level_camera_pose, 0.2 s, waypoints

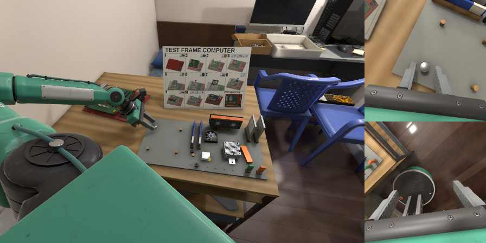R 431 291 66, 0 100 0, 77 0 -64, 110. L -138 537 482, 59 81 5, 9 0 -100, 36. Base. Head 40 47. Camera 575, 0 73 68, 100 0 0
R608573267500600500577500436110 L466634370559581505509500400036 B500500500 E500500

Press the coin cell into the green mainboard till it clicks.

L465635370568573507510500400036
